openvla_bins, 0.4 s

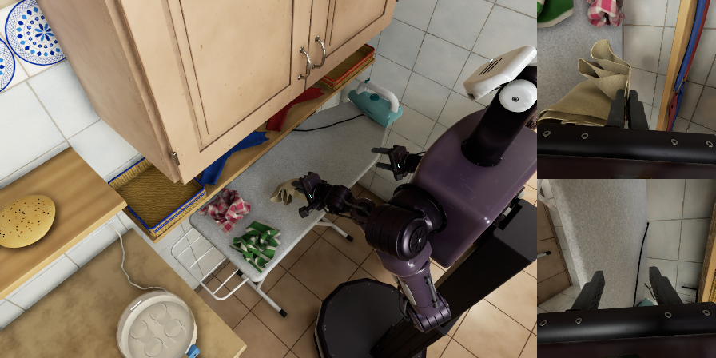R 418 -82 1447, -63 -18 75, -37 -78 -50, 60. L 92 21 1242, -51 -18 84, -37 -84 -40, 4. Base. Camera 2140, -2 -58 -81

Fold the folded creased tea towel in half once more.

128 128 128 128 128 128 138 128 128 128 128 128 128 1 128 128 128
